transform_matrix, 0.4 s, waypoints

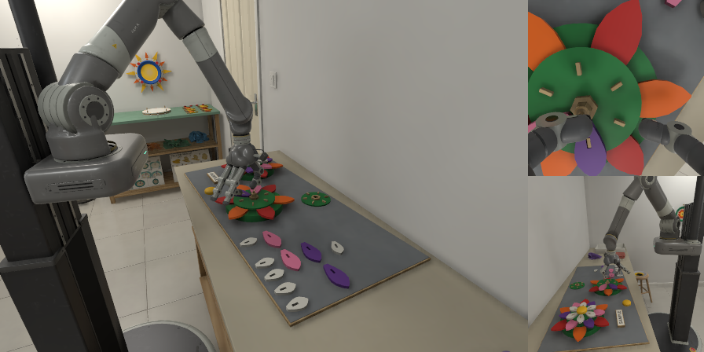R 457 199 95, 2 -8 -100, -77 -64 4, 45, tips 0 -35 158, 30 125 156, 0 33 160, -30 125 157. Base. Camera 362 -762 563, 15 91 -39, 98 -18 -3
matrix: 0.642 -0.766 0.016 0.457 -0.763 -0.642 -0.075 0.199 0.068 0.036 -0.997 0.095; gripper: 0.045; thumb: 0.000 -0.035 0.158; index: 0.030 0.125 0.156; middle: 0.000 0.033 0.160; ring: -0.030 0.125 0.157
base: 0.000 0.000 0.000

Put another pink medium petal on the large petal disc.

matrix: 0.399 -0.915 -0.062 0.497 -0.915 -0.401 0.033 0.043 -0.055 0.044 -0.998 0.060; index: 0.030 0.124 0.157; middle: 0.000 0.034 0.160; ring: -0.030 0.124 0.158
